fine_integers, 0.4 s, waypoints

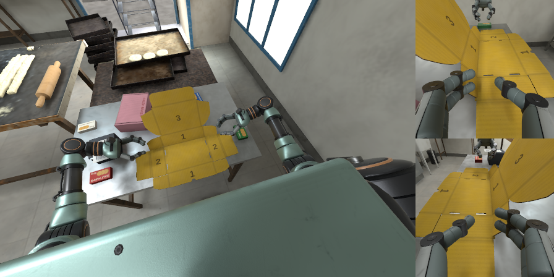R 486 -197 90, 1 90 -44, 100 3 9, 31, tips 0 -25 145, 12 24 146, -12 23 147. L 486 198 90, 0 -90 -44, -100 4 -9, 30, tips 0 25 146, 12 -23 147, -12 -23 146. Base. Camera 119 -19 676, 49 -14 -86, -28 -96 0
48583,-19671,8955,-14874,-16196,-10159,3117,0,-2482,14524,1152,2365,14613,-1151,2323,14677,48629,19770,8991,14801,-16248,10119,3037,0,2451,14569,1152,-2305,14655,-1151,-2289,14644,0,0,0

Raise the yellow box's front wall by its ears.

40985,-19396,8522,-8845,-22823,-12540,3640,0,-2690,14524,1152,2579,14612,-1152,2616,14679,41073,19480,8447,8874,-22824,12420,3611,0,2713,14563,1151,-2623,14661,-1152,-2600,14636,-17,1,0
